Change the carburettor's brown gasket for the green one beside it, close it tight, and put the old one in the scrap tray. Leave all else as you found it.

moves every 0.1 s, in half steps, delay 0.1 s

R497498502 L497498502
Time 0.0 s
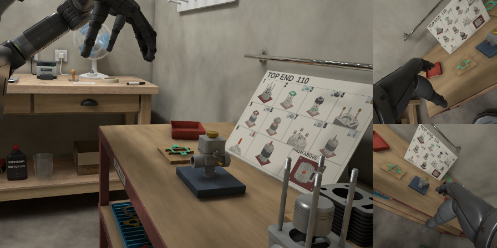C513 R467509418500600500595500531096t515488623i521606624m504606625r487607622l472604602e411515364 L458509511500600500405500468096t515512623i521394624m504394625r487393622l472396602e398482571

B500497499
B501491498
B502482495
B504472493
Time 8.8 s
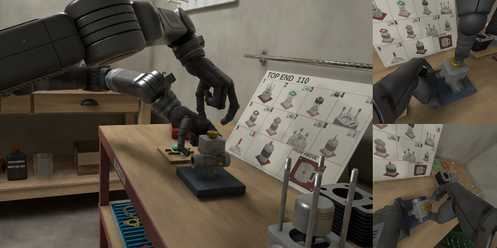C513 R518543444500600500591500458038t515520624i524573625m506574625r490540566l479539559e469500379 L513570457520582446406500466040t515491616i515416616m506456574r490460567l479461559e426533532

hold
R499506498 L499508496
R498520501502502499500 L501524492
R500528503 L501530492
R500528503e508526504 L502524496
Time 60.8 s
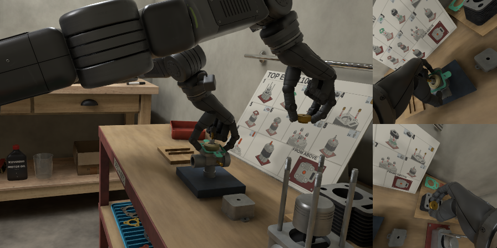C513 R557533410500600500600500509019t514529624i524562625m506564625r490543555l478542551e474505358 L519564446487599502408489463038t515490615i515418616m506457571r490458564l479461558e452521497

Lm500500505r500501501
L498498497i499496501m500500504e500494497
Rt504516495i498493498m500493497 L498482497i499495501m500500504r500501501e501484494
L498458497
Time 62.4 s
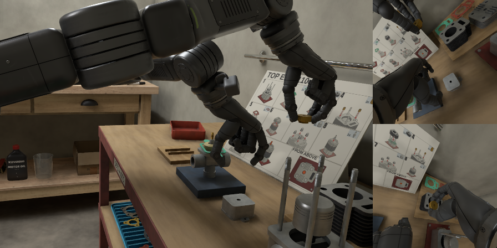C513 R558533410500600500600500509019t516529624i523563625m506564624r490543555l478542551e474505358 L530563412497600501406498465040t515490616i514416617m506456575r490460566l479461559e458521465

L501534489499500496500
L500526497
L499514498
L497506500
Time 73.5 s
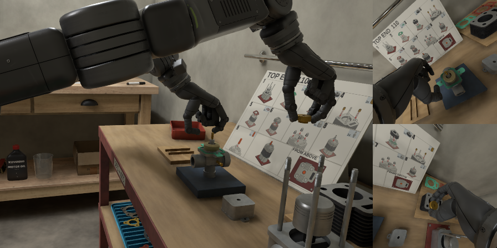C513 R557533410500600500600500509019t515529624i523562625m506564624r490543555l478542551e474505358 L515556454510599492405507469018t517476607i517430608m506456574r490460566l478461560e442521516

L529480414t497513507i498487507
L534512397502498503500t498511509i498489509
L534528397505496504500
L532540401506496505500t499503503e540506388
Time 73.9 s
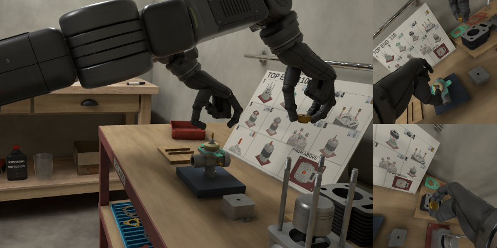C513 R558533410500600500600500509019t515529624i523562625m506564624r490543555l478542551e474505358 L521550438509599492405506469036t515488613i515417614m506456574r490460566l478461560e450517500

L530546408506496508500e531510387
L527544418506496508500t501500500e524516390
L521540433505496506500e515520405
L516536449502496503500
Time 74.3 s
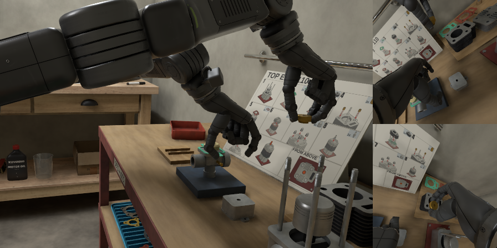C513 R558533410500600500600500509019t515529624i523562625m506564624r490543555l478542551e474505358 L528560418503600498406502466040t514491616i515416617m506456574r490460566l478461560e457519477

L510534467501498502500
L505532484
L502528493502500499500
L500518497
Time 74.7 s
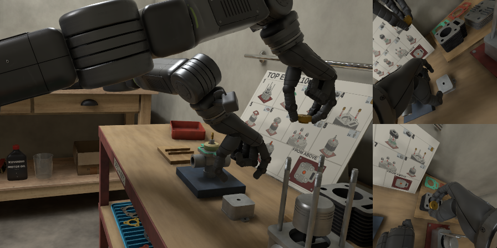C513 R558533410500600500600500509019t515529624i523562625m506564624r490543555l478542551e474505358 L531568410500600500406500465040t515490616i515416617m506456574r490460566l478461560e458523465

L497508500500500500500
L497502502
L497500502
hold
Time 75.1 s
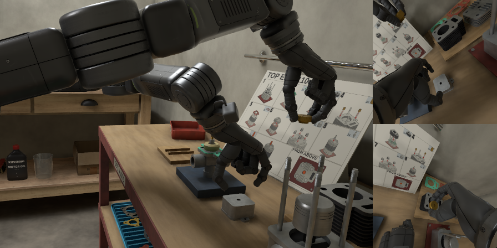C513 R558533410500600500600500509019t515529624i523562625m506564624r490543555l478542551e474505358 L531571409500600500406500465040t515490616i515416617m506456574r490460566l478461560e459525464

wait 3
Rt502516495i499494498 L498498504
L496498505
hold
hold
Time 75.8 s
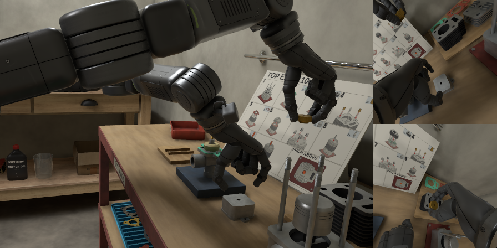C513 R558533410500600500600500509019t515530624i523563625m506565625r490543555l478542551e474505358 L531571410500600500406500465040t515490616i515416617m506456574r490460566l478461560e459525465

hold
L496512498
L496528495
L498536497
L497536500
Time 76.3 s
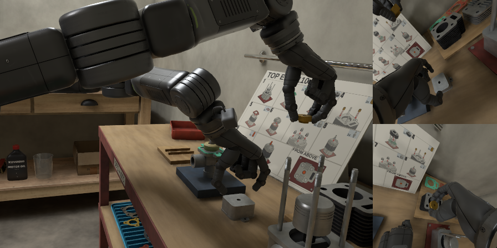C513 R558533410500600500600500509019t515530624i523563625m506565625r490543555l478542551e474505358 L531575409500600500406500465040t515490616i515416617m506456574r490460566l478461560e459527464

L497534500
L497528500
L496516501
hold
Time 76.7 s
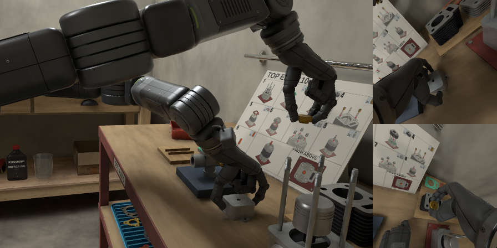C513 R558533410500600500600500509019t515530624i523563625m506565625r490543555l478542551e474505358 L531582409500600500406500465040t515490616i515416617m506456574r490460566l478461560e459531464

hold
Lt500498496i501503496
Lt500495493i501505493
Lt500495493i501504493
Lt501496495i501504495
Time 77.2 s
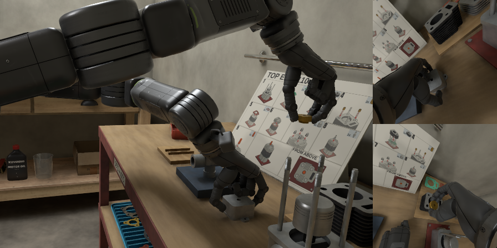C513 R558533410500600500600500509019t515530624i523563625m506565625r490543555l478542551e474505358 L530583409500600500406500465035t515488612i515419613m506456574r490460566l478461560e459531464

Lt500501501i500501499
Lt500499502i500503501r500500499
L498496501t499495501i500506500m500500497r500500497l501499498
Lt500491500i501508499
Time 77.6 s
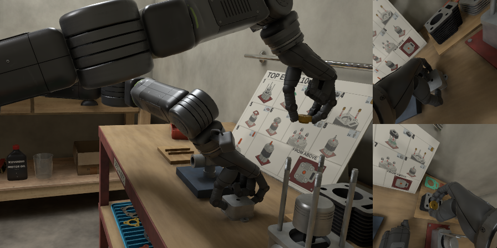C513 R558533410500600500600500509019t515530624i523563625m506565625r490543555l478542551e474505358 L531583409500600500406500465033t515486610i516421609m506456574r490460566l478461560e459531464

Lt500491499m500500497r500500497l501499497
Rt502514496m499492497 Li501507498m500500497r500500497
Lm500500497l500500498
Lm500500497r500500497l500500498
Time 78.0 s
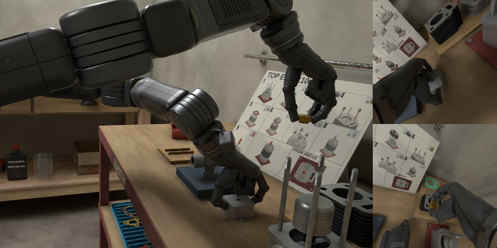C513 R558533410500600500600500509019t515530624i523563625m506565625r490543555l478542551e474505358 L531583409500600500406500465030t515484610i516422610m506456570r490460562l479460556e459531464

Lm500500497l500500498
hold
L497488502m500500497r500499497l500499498e500490497
L497474502e500482497
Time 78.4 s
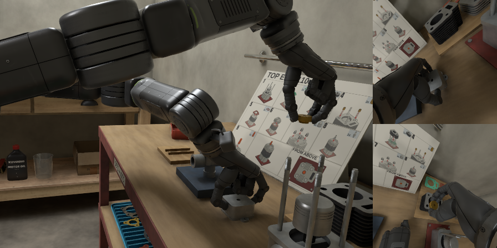C513 R558533410500600500600500509019t515529624i523563625m505564625r490543555l478542551e474505358 L531583409500600500406500465030t515484610i516422610m506456566r490460560l479460554e459531464

L497450502e500474497
L496432505m500499498r500499499l500499498e500468500
L494420515e499458508
L490414526
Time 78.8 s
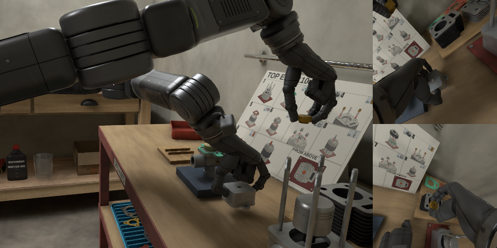C513 R558533410500600500600500509019t515529624i523563625m505564625r490543555l478542551e474505358 L531574409500600500406500465031t515484610i516422610m506456564r490459557l478459552e459526465

L484414538500498500500t501492498r499499499
L481414548
L480416553
L479420557
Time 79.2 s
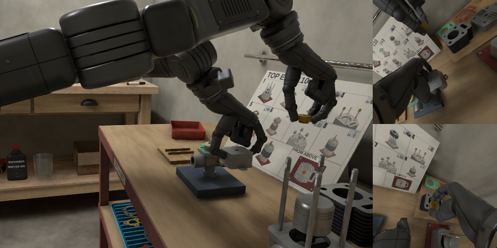C513 R558533410500600500600500509019t515529624i523563625m505564625r490543555l478542551e474505358 L528556416501600500407500464031t515484610i516422610m506455563r490458556l478458551e457517472

L474436568
L470452579e481478573
L470470579500498503500e480484569
Rt500514496 L473486569e479496564
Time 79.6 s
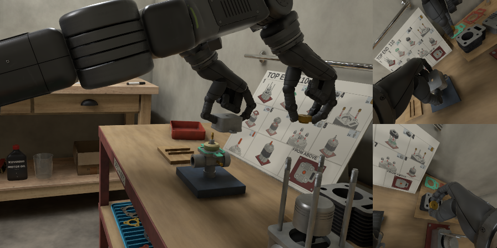C513 R558533410500600500600500509019t515529624i523563625m505564625r490543555l478542551e474505358 L522542433501600500407500464031t515484610i516422610m506455563r489458556l478458551e453509489

L478498553500500500500
L485506537
L492510522
L493514513
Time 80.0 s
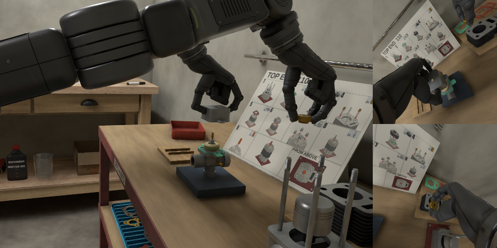C513 R558533410500600500600500509019t514529624i523563625m505564625r490543555l478542551e474505358 L519542442500600500407500463031t515484610i516422610m506455563r489458556l478458551e450510497

L495510506
L497506502
L498502501
hold
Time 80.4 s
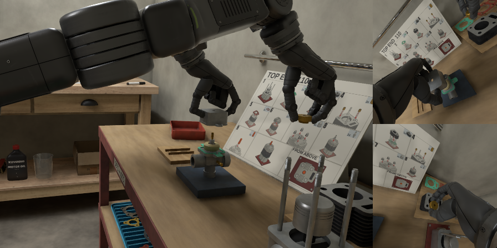C513 R558533410500600500600500509019t514529624i523563625m505564625r490543555l478542551e474505358 L518544444500600500407500463031t515484610i516422610m506455563r489458556l478458551e450512499

hold
L497498500
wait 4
L498498497
hold
hold
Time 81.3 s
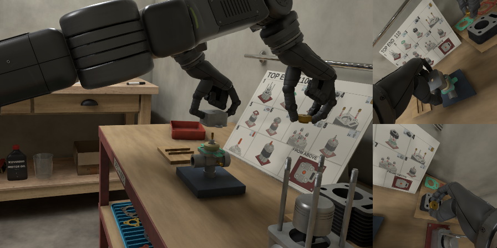C513 R558533410500600500600500509019t514529624i523563625m505564625r490543555l478542551e474505358 L518545444500600500407500463031t515484610i516422610m506455563r489458556l478458551e450512499

hold
L500516500
L500536500500502500500
L500550500
